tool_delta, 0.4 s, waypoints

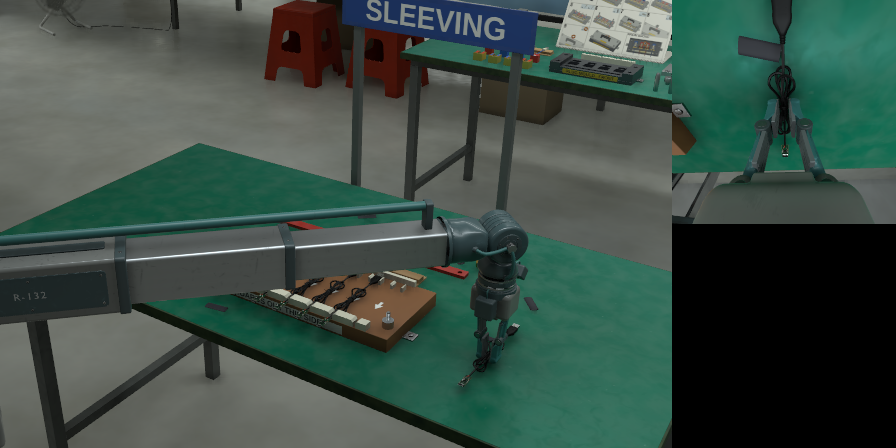R 279 876 1251, 0 100 0, 83 0 -56, 13. Base. Camera 903, 0 45 89, 100 -1 0

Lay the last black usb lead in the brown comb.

R497510476500500500487
